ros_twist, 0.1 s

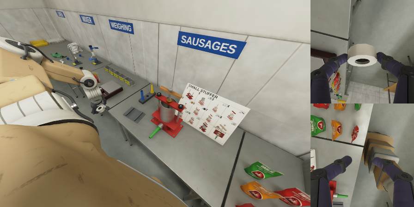R 292 -301 407, -1 0 -100, -99 -16 1, 38, tips 0 -27 146, 0 27 147. L 198 672 181, 5 42 -90, -96 -23 -16, 48, tips 0 32 146, 0 -32 146. Base. Head 40 45. Camera 76 55 731, 54 46 -71, 65 -76 0

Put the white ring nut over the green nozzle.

right_twist: {linear: {x: 0.000, y: 0.000, z: 0.000}, angular: {x: 0.00, y: 0.00, z: 0.00}}
right_gripper: {position: 0.038}
right_thumb: {thumb_x: 0.000, thumb_y: 0.000, thumb_z: 0.000}
right_index: {index_x: 0.000, index_y: 0.000, index_z: 0.000}
left_twist: {linear: {x: 0.039, y: -0.205, z: -0.075}, angular: {x: -0.58, y: -0.58, z: 0.51}}
left_gripper: {position: 0.033}
left_thumb: {thumb_x: 0.000, thumb_y: 0.000, thumb_z: 0.000}
left_index: {index_x: 0.000, index_y: 0.000, index_z: 0.000}
cmd_vel: {linear: {x: 0.000, y: 0.000}, angular: {z: 0.00}}
head: {pan: 0.00, tilt: 0.00}
